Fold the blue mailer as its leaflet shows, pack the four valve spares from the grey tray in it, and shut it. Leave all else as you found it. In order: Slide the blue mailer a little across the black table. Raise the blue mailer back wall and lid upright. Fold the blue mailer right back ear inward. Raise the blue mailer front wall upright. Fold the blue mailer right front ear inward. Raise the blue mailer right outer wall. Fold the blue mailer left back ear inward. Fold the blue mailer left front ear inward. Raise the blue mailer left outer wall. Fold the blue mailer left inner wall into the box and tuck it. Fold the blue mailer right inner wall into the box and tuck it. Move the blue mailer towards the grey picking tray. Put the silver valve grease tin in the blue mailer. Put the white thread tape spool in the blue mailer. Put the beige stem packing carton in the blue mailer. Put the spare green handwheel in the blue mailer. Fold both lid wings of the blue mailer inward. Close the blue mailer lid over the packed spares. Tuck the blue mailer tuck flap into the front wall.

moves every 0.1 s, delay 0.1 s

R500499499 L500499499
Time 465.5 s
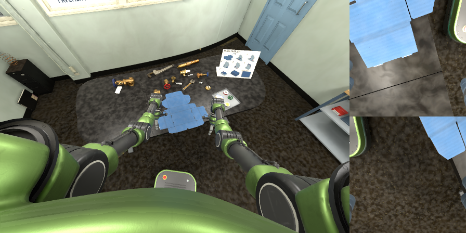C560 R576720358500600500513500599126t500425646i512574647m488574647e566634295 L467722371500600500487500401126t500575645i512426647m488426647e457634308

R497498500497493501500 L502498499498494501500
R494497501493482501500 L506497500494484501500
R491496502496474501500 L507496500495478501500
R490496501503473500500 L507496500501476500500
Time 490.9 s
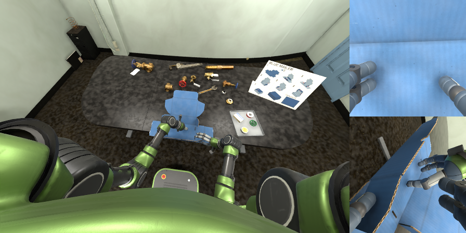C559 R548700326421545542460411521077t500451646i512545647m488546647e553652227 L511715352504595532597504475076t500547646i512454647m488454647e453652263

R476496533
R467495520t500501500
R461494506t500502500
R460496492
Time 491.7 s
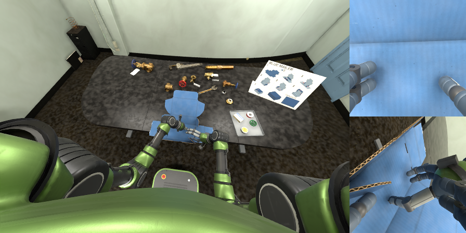C559 R530698329421545542460411521075t500453646i512545647m488546647e556652225 L511715352504595532597504475076t500547646i512454647m488454646e453652263

Rt500501500
hold
hold
R522501508
R543501512t500499500
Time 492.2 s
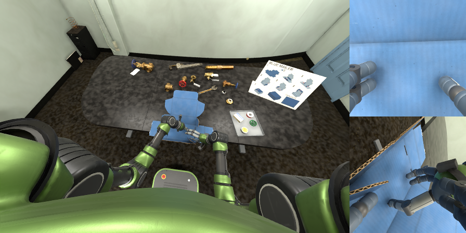C559 R530698329421545542460411521074t500454646i512545647m488546647e556652225 L511715352504595532597504475076t500547646i512454647m488454646e453652263

R561503506500501501500
R568505493500503501500
R571507484501503501500
R572508480501503501500
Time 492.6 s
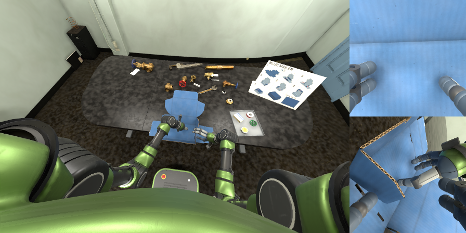C559 R545699331421544542461410521075t500454646i512545647m488546647e555652229 L511715352504595532597504475076t500547646i512454647m488454646e453652263

R573509481
R571511484500501501500
R560520490
R543529495
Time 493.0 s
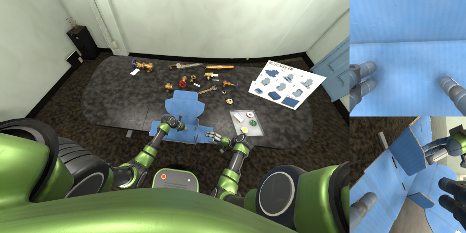C559 R571702324421542545463409521075t500453646i512545647m488546647e556653237 L511715352504595532597504475076t500547646i512454647m488454646e453652263

R518531502
R496525506
R480511510
R472495510
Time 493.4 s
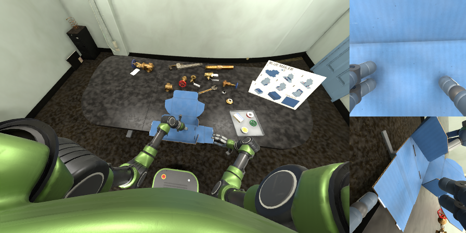C559 R576710325421542545463409521075t500453646i512545647m488546647e558653240 L511715352504595532597504475076t500547646i512454647m488454646e453652263

R472472511500500500500
R475453510
R474443510501500501500
R469440510501500502500
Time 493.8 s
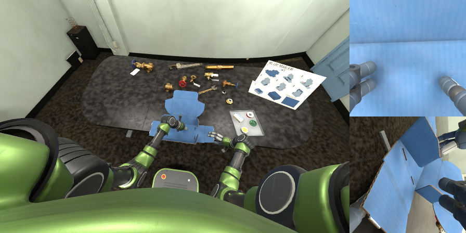C559 R569704327421543545463410521076t500453646i512545647m488546647e556653238 L511715352504595532597504475076t500547646i512454647m488454646e453652263

R460445509502500504500
R451452508504499507500
R444463508505499509500
R439474507505499510500
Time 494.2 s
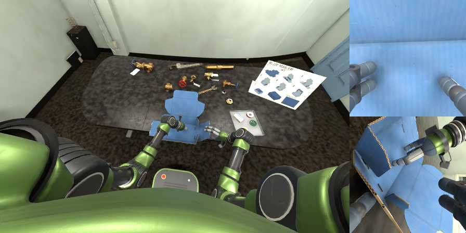C559 R555684331420538546466408519077t500452646i512545647m488546647e554652232 L511715352504595532597504475076t500547646i512454647m488454646e453652263

R438487507505500509500
R441497506505500509500t500502500 Lm500505501
R458501504
R479502501
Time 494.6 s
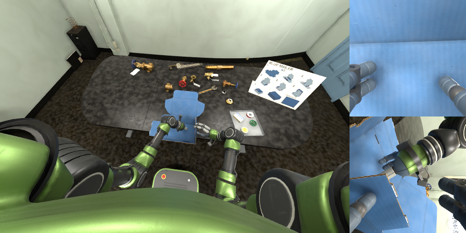C559 R536680333416528547475404513076t500452646i512545647m488546647e554652226 L511715352504595532597504475076t500547646i512454647m488454646e453652263

R506500495499500500500t500502500
R527499489498500497500
R539499482497500495500
R541500478497500494500
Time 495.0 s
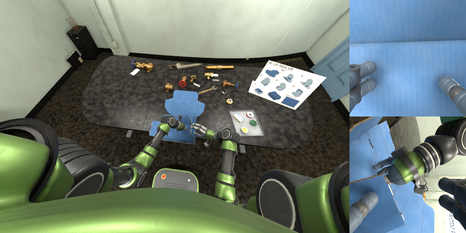C559 R538680331417529547475404514074t500455646i512545647m488546647e553652226 L511715352504595532597504475076t500547646i512454647m488454646e453652263

R536502472497500495500t500499500
R528505469497500495500
R518505476
R509503486t500499500
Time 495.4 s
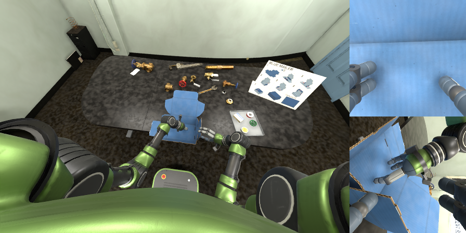C559 R549680322418535546470406517074t500454646i512545647m488546647e549651223 L511715352504595532597504475076t500547646i512454647m488454646e453652263

hold
hold
hold
Lt500501500
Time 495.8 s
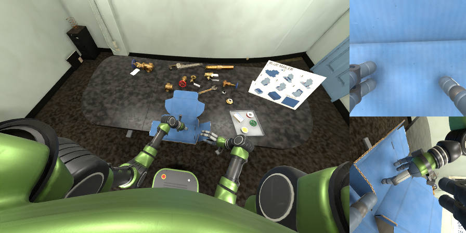C559 R551681320419536546469407517075t500453646i512545647m488546647e548651223 L511715352504595532597504475076t500547646i512454647m488454646e453652263

R498500502500498499500t500496500i500505500m500504500 L498511496t500501500
R485499507505488491500t500487500i500513500m500513500 L498496496t500500501
R471498513510476482500t500483500i500517500m500517500 L497480496500503501500t500500501m500505502
R461497516514467475500 L493471499509516502500t500499500
R457498515516463471500 L488467503518532502500m500499500
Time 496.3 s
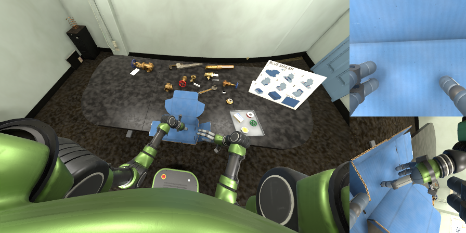C559 R545681321417543536456410506101t500440646i512558647m488559647e550651222 L511713351504595531596505473075t500548646i512454647m488458648e452652261

R460503512517461470500 L483471504525544503500m500496499
R466508510517461470500 L481474505528549503500
R473516508517461470500 L481476506529551504500m500497499
R480521506517461470500 L480479507529552505500
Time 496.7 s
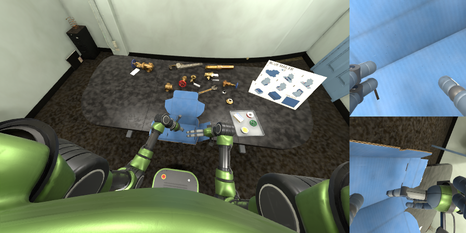C559 R533684325427568509434435463110t500436646i512563647m488563647e558652230 L505702354523582552570523432076t500547645i512454647m488455647e450653256

R484525503517461470500 L478482506528553507500
R486527501517461470500 L476485505527554510500
R487530500517461470500 L474488503526553513500
R488532499517462471500 L473490503526553514500
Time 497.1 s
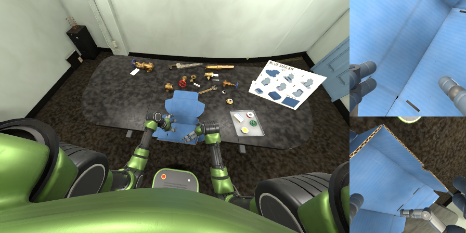C559 R528693326453588496442466425110t500436646i512563647m488563647e560652231 L498697356548569554520551416076t500547645i512454647m488454647e449653256

R492537499514469477500 L473491503526553515500
R496542498510477483500 L472491503526553515500
R499545498507485489500 L472492504526553515500
R501545497505490492500 L472494505526552514500
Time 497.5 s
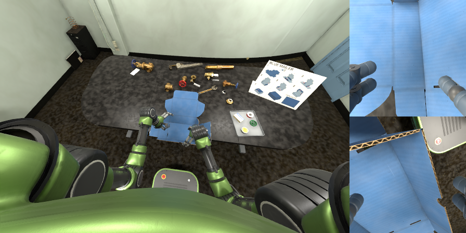C559 R527706326475597497462488408110t500436646i512563647m488563647e562652229 L490694357565564540467572439076t500547645i512454647m488454647e450653260

R502541497503494496500 L472499505528552513500
R501535497 L471504506530551512500
R500523498 L470509508532550510500
R500516497 L469514509533550509500
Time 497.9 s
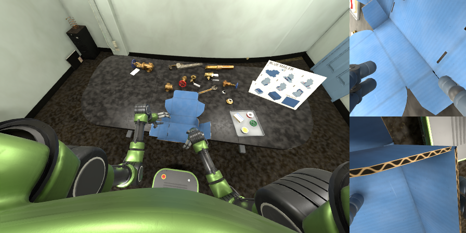C559 R527715326479598501467494406109t500436645i512563647m488563647e563652229 L481694360575563520437577493076t500547645i512454647m488454647e449652264

L470517511533550508500
L472520513533549508500
R501512499 L478524517533547506500
L485528519532544504500
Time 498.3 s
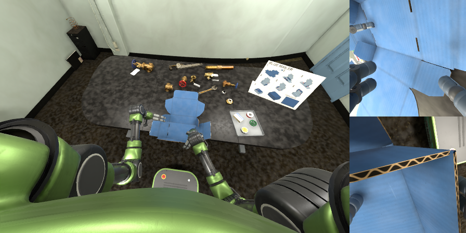C559 R528716327480598504467497406110t500436645i512563647m488563647e563652228 L474699363577564504442567546076t500547645i512454647m488454647e448652267

Rt500500501 L492533521531541502500
L497534521529537501500
L499527516522525500500
Rt500499501 L500516510513514500500
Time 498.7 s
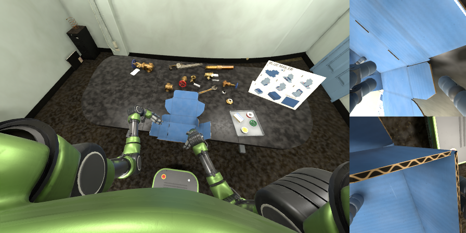C559 R528716327480598505467498406109t500437645i512563647m488563647e564652228 L471710369574566490474542587076t500547645i512454647m488454647e446651275

hold
hold
hold
Rt500498501
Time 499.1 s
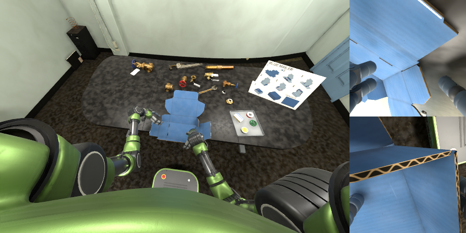C559 R528716327480598505467498406109t500436646i512563647m488563647e564652228 L471711370574567490479537590076t500547645i512454647m488454647e446650277

L503501500
L515500496
Rt500498500 L528500492
L532496486
L528492482
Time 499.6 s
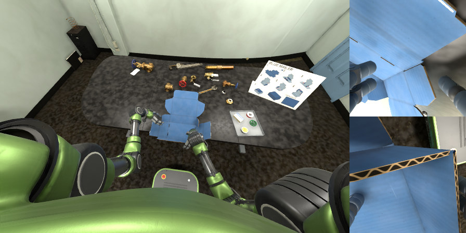C559 R528716327480598505467498406109t500437646i512563647m488563647e564652228 L474711369574567490478537590076t500547645i512454647m488454647e447651275

L517487476
L509483471
L507485468
L510488466
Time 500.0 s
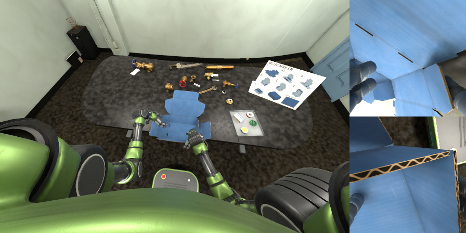C559 R528716327480598505467498406109t500436646i512563647m488563647e564652228 L481707361574567491478537590077t500548645i512454647m488454647e449653263

Rt500497500 L517491468
Rt500497499 L524493473
L531495483
L535496493t500498500
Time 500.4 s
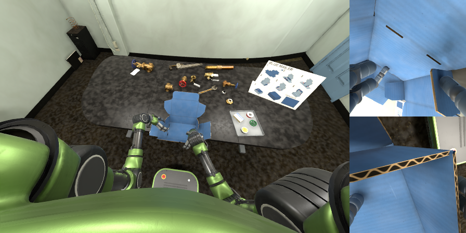C559 R528716327480598505467498406110t500436646i512563647m488563647e564652228 L485704352574567491478537590077t500548645i512454647m488454647e449653256

L536498505
Rt500498500 L533499513
L523500513
L510500508
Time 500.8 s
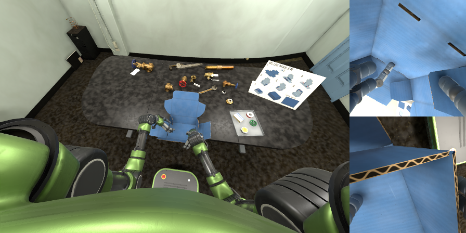C559 R528716327480598505467498406110t500435645i512563647m488563647e564652228 L496703351574567490478537590076t500547645i512454647m488454647e449653255

L485500499497498500500
L464499494494493499500
L454497496489485498500
Rt500498501 L456495501485478496500
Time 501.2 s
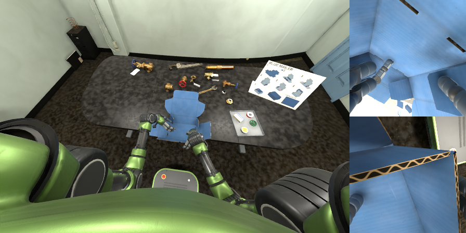C559 R527716327480598505467498406110t500436645i512563647m488563647e563652228 L494703352574567490476539589075t500546645i512454647m488454647e449653256

L462495501481474494500t500501500
L467495496478472493500
L471497485476472492500
L474498476475473492500
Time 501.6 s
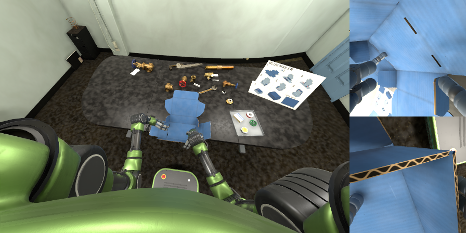C559 R528716327480598505467498406110t500436646i512563647m488563647e564652228 L480700351580560500456559568076t500547645i512454647m488454647e449653253

L476499469475474491500
L478499466474475491500
L478499464474475490500
Rt500498500 L480501463474475490500
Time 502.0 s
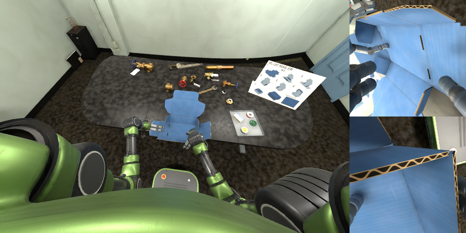C559 R528716327480598505467498406110t500436646i512563647m488563647e564652228 L472700341585553508448578534076t500547645i512454647m488454647e451652245

L486507464475475489500
L495513466476476490500
L512513475482482492500
L527509486
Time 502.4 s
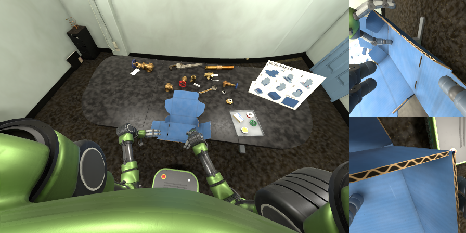C559 R528716327480598505467498406110t500436646i512563647m488563647e564652228 L468701330587546519453588498076t500547645i512454647m488454647e455651238

L531500503495497498500
L528493517498502500500
L522490529
Rt500499500 L521491535
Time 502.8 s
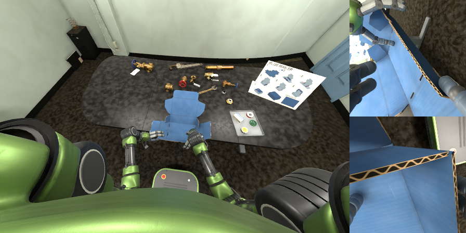C559 R527716327480598505467498406110t500435646i512563647m488563647e564652228 L476702329587545520456589490076t500547645i512454647m488454647e453651237

L524494536
L530496531
L536496518
Rt500501501 L539495504t500499501
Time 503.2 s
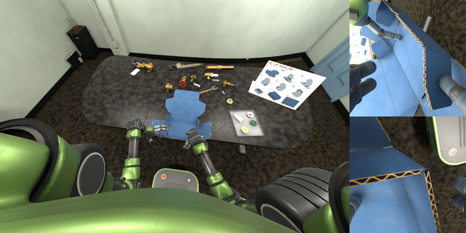C559 R528716327480598505467498406112t500434645i512563647m488563647e564652228 L484699340587546519455589490077t500548645i512454647m488454647e450652246

Rt500502501 L538495489
L534496480t500498501
L523498482t500497500
Rt500503501 L513500488500500499500
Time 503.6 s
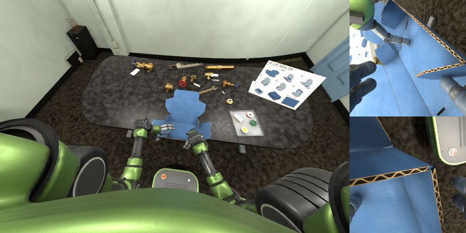C559 R528716327480598505467498406111t500434645i512563647m488563647e564652228 L496698337587546519455589490077t500548646i512454647m488454647e448652242

hold
hold
hold
Rt500503501
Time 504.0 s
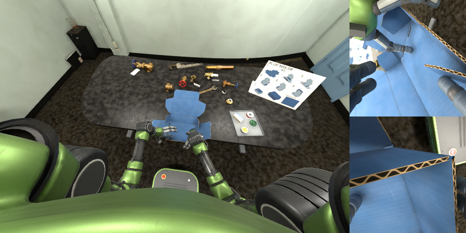C559 R528716327480598505467498406111t500435645i512563647m488563647e563652228 L498697334587545519456589491075t500546646i512454647m488454647e447652240

hold
Rt500504502 Lt500501500
L501501502
L501502503t500501499
L502502503
Rt500505502 Lt500501499
L501501502
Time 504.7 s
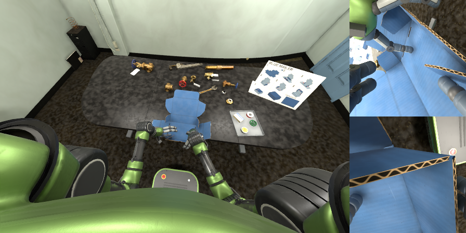C559 R528716327480598505467498406111t500435645i512563647m488563647e563652228 L498698335587545519456589491075t500546645i512454647m488454647e447652241

Lt500501500
hold
Lt500501501
L497501503t500501501
L482501513500501500500
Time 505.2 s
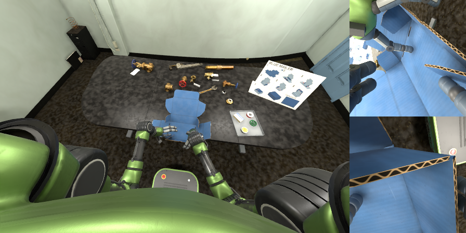C559 R528716327480598505467498406110t500435645i512563647m488563647e563652228 L498698335587545519456589491076t500547645i512454647m488454647e447652241

Rt500505502 L464502523500502500500t500501500
Rt500506502 L448504519500500499500
L437506508500498498500
L431508500t500499500
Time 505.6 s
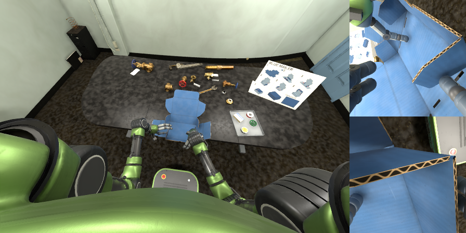C559 R528716327480598505467498406110t500436646i512563647m488563647e563652228 L484699340588544519457590491077t500548646i512454647m488454647e450653246

L428508498
L427508501500499499500
L429511504
L439518507500500499500
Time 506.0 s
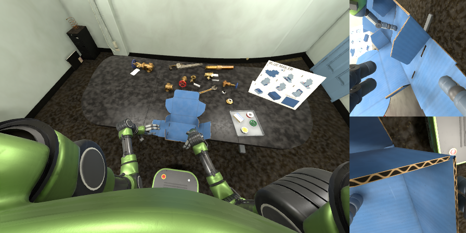C559 R528716327480598505467498406110t500435646i512563647m488563647e563652228 L461701340588542520459591490076t500547646i512454647m488454647e450653252

L454526508
L478530507
L500528506
L519517504
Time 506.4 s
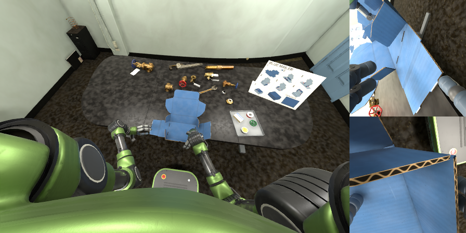C559 R528716327480598505467498406110t500436646i512563647m488563647e564652228 L450708342589541520460591491076t500547646i512454647m488454647e448653258

L529502502
L530480502
Rt500506501 L527460503
L526447503
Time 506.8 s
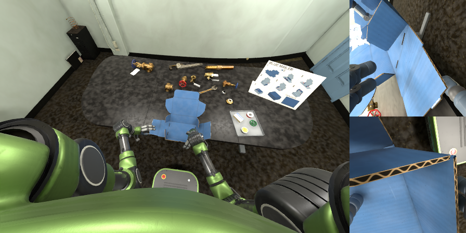C559 R528716327480598505467498406110t500436645i512563647m488563647e563652228 L459706343588542520459591491076t500547646i512454647m488454647e449653255

L529442502501500499500
L536444499501500496500
L543449497501500494500
L551458494502500492500
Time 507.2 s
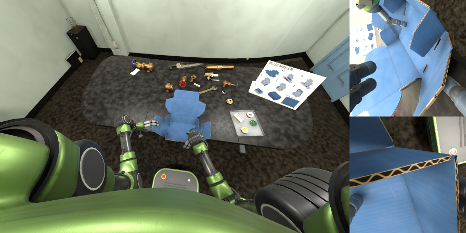C559 R528716327480598505467498406110t500436645i512563647m488563647e563652228 L468690343589541521460591491077t500548645i512454647m488454647e450653252

L557467491502500490500
Rt500507503 L560479490502500490500t500498500
L557489490502500490500
L541496492
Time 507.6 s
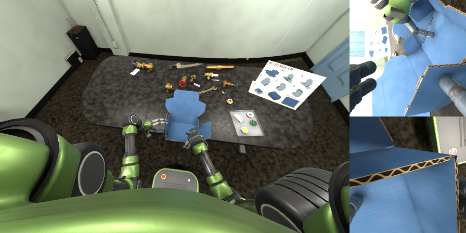C559 R528716327480598505467498406110t500436645i512563647m488563647e563652228 L488680340593531522470595493077t500548645i512454647m488454647e450652244

L521499495t500498500
L493500496500500500500
L470501494499500503500
L459503489498500505500
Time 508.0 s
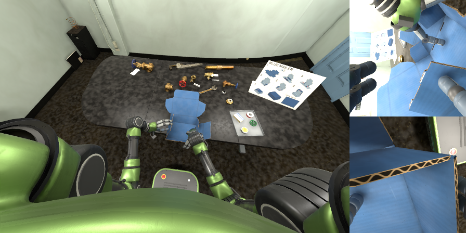C559 R528716327480598505467498406110t500436646i512563647m488563647e563652228 L490679338593529522472596494075t500546645i512454647m488454647e450652242

L456506484499501506500
L454512484504503506500
L451518486510506505500
L447525494517510504500t500501500
